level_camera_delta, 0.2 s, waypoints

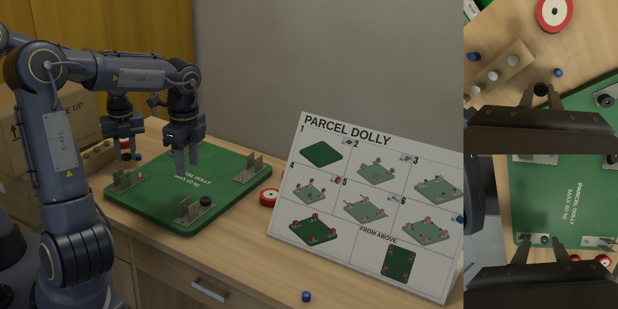R -114 667 1112, 1 100 0, 48 0 88, 46. L -302 760 1322, 1 100 0, 95 0 31, 27. Base. Camera 1550, -1 50 87, 100 2 0

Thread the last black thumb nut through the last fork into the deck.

R474483508500460500500 L500500500500500500494 B500500500
